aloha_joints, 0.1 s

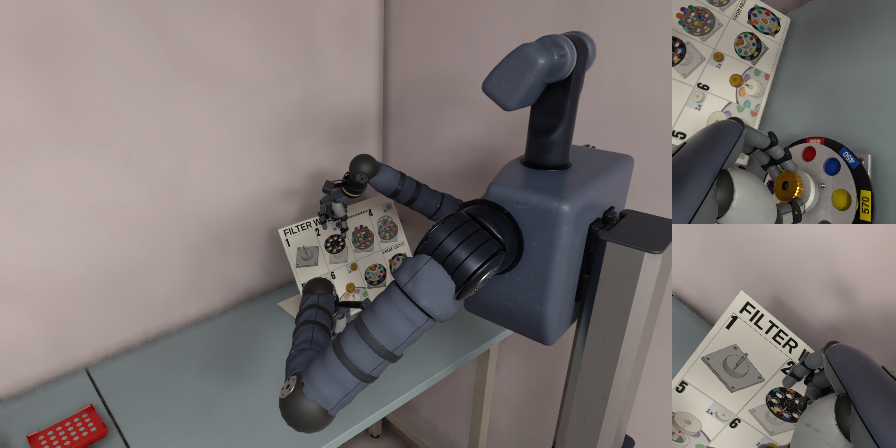R joints 51 12 -41 91 16 -96 43, 630 -79 267, 0 0 -100, 100 -8 0, 40, tips 15 9 124, 15 84 125, 7 43 74, -10 40 66, -22 39 59. L joints 27 39 -52 107 53 -57 -14, 450 92 84, 0 1 -100, -47 88 1, 22, tips 16 -29 124, 24 -66 125, 6 -66 125, -10 -40 59, -21 -40 54. Torso joints 860. Camera -285 844 891, 63 -65 -42, -72 -69 -3
[0.479, 0.673, -0.907, 1.862, 0.918, -1.002, -0.237, 0.23, 0.016, -0.029, 0.124, 0.024, -0.066, 0.125, 0.006, -0.066, 0.125, -0.010, -0.040, 0.059, -0.021, -0.040, 0.054, 0.887, 0.207, -0.708, 1.581, 0.277, -1.670, 0.758, 0.41, 0.015, 0.009, 0.124, 0.015, 0.084, 0.125, 0.007, 0.043, 0.074, -0.010, 0.040, 0.066, -0.022, 0.039, 0.059, 0.860]

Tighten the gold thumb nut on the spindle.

[0.628, 0.659, -0.993, 1.692, 1.322, -1.080, -0.821, 0.08, 0.016, -0.044, 0.120, 0.023, -0.058, 0.123, 0.006, -0.058, 0.122, -0.010, -0.041, 0.057, -0.021, -0.041, 0.052, 0.887, 0.206, -0.708, 1.580, 0.277, -1.670, 0.758, 0.41, 0.015, 0.010, 0.124, 0.015, 0.084, 0.125, 0.007, 0.044, 0.074, -0.010, 0.040, 0.066, -0.021, 0.039, 0.059, 0.860]
